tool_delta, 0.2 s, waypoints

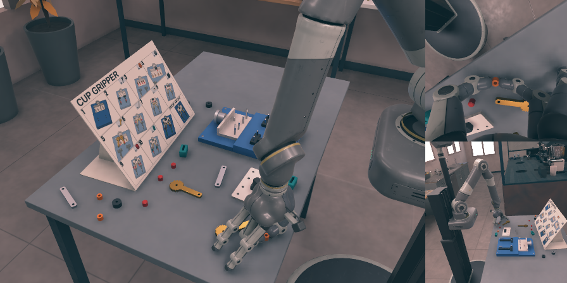R 135 746 570, 0 100 0, -87 0 -49, 11, tips 0 -20 158, 30 122 159, 0 15 160, -30 122 159. Base. Camera 750, 0 61 79, 100 0 0

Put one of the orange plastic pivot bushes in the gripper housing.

R500500493500500500489t500503499i500494505m500496499r500493506
